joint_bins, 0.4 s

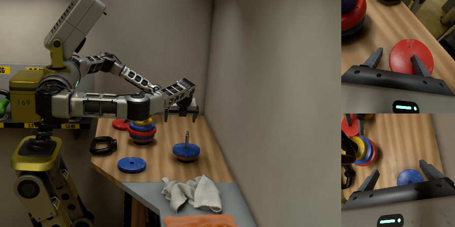R joints 89 9 -87 62 -71 66 -42, 534 85 163, 0 55 -84, 100 2 1, 110. L joints 82 65 -111 77 -53 95 -134, 327 358 27, -56 -46 -69, -66 75 4, 79. Torso joints 428. Base. Camera 330 -1621 813, 9 94 -34, 100 -7 6

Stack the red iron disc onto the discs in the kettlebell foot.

127 128 128 127 128 128 127 255 129 100 132 101 148 101 166 180 129 128 128 128
